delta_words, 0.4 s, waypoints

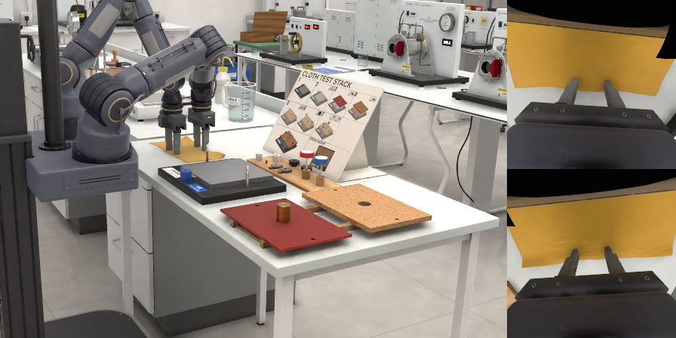R -162 579 2221, 0 100 0, -51 0 86, 48. L -251 579 2168, 0 100 0, 51 0 -86, 48. Base. Camera 593, 1 28 96, 100 -2 0

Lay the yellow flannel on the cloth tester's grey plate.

R left 2 down 3 near 1 tipaway 0 close 12 L left 2 down 3 near 1 tipaway 0 close 20 B500500500
